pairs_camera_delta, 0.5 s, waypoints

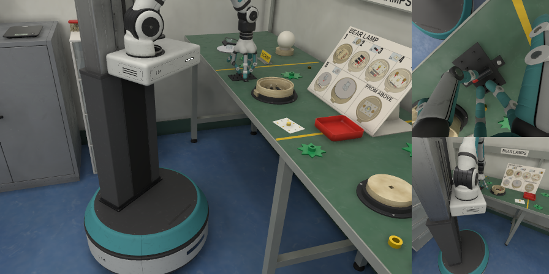R 174 -308 1610, -2 86 51, 96 -12 24, 23, tips 0 -20 146, 113 -37 129, 11 15 147, -12 16 147, -113 -36 129. Base. Camera 1387, 2 -86 -51

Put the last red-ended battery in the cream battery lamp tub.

position x=-3 y=+14 z=+13 rotation rx=+0.2 ry=+0.1 rz=-0.1 grip=-1 thumb thumb_x=+0 thumb_y=+2 thumb_z=+0 index index_x=+0 index_y=+0 index_z=+0 middle middle_x=+0 middle_y=+0 middle_z=+0 ring ring_x=+1 ring_y=-1 ring_z=+0 little little_x=+0 little_y=+0 little_z=+0
